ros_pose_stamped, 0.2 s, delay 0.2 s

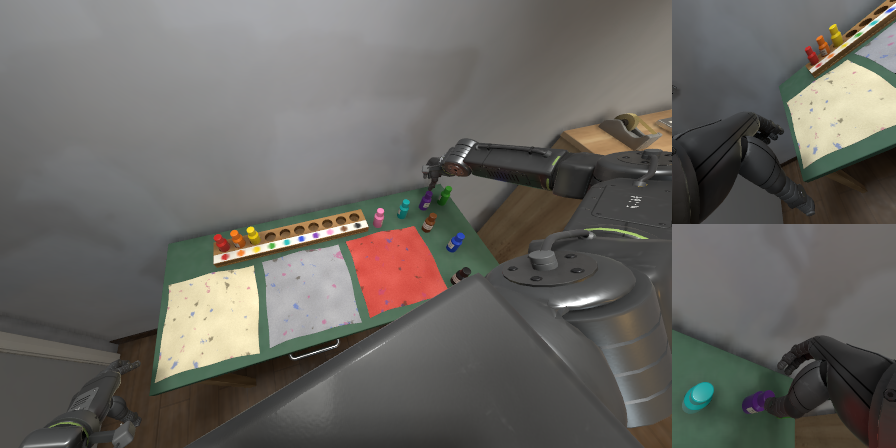R 471 -564 936, 0 0 -100, 86 -51 0, 40, tips 12 13 105, 20 66 106, 5 66 105, -8 34 55, -18 33 50. L 299 301 938, 0 0 -100, -100 0 0, 81, tips 13 10 103, 18 -89 104, 3 -90 105, -11 -90 102, -24 -88 86. Base. Head -28 55. Camera 115 -35 1501, 51 -27 -82, -47 -88 0
right_pose: {position: {x: 0.4710, y: -0.5636, z: 0.9359}, orientation: {x: -0.870, y: -0.493, z: 0.001, w: 0.001}}
right_gripper: {position: 0.0396}
right_thumb: {thumb_x: 0.0124, thumb_y: 0.0134, thumb_z: 0.1047}
right_index: {index_x: 0.0196, index_y: 0.0655, index_z: 0.1058}
right_middle: {middle_x: 0.0051, middle_y: 0.0657, middle_z: 0.1054}
right_ring: {ring_x: -0.0082, ring_y: 0.0340, ring_z: 0.0553}
right_little: {little_x: -0.0180, little_y: 0.0326, little_z: 0.0505}
left_pose: {position: {x: 0.2995, y: 0.3010, z: 0.9378}, orientation: {x: 0.707, y: -0.707, z: 0.000, w: 0.001}}
left_gripper: {position: 0.0806}
left_thumb: {thumb_x: 0.0127, thumb_y: 0.0104, thumb_z: 0.1033}
left_index: {index_x: 0.0177, index_y: -0.0891, index_z: 0.1042}
left_middle: {middle_x: 0.0033, middle_y: -0.0896, middle_z: 0.1052}
left_ring: {ring_x: -0.0105, ring_y: -0.0901, ring_z: 0.1021}
left_little: {little_x: -0.0237, little_y: -0.0879, little_z: 0.0857}
base: {forward: 0.0000, left: 0.0000, turn_left: 0.000}
head: {pan: -0.490, tilt: 0.958}

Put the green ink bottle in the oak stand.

right_pose: {position: {x: 0.4521, y: -0.6466, z: 0.9250}, orientation: {x: -0.894, y: -0.448, z: 0.001, w: -0.001}}
right_gripper: {position: 0.0397}
right_thumb: {thumb_x: 0.0125, thumb_y: 0.0133, thumb_z: 0.1047}
right_index: {index_x: 0.0195, index_y: 0.0648, index_z: 0.1058}
right_middle: {middle_x: 0.0051, middle_y: 0.0658, middle_z: 0.1053}
right_ring: {ring_x: -0.0083, ring_y: 0.0340, ring_z: 0.0551}
right_little: {little_x: -0.0178, little_y: 0.0325, little_z: 0.0505}
left_pose: {position: {x: 0.2994, y: 0.3008, z: 0.9379}, orientation: {x: 0.707, y: -0.707, z: 0.001, w: 0.001}}
base: {forward: -0.0002, left: 0.0002, turn_left: 0.000}
head: {pan: -0.491, tilt: 0.958}
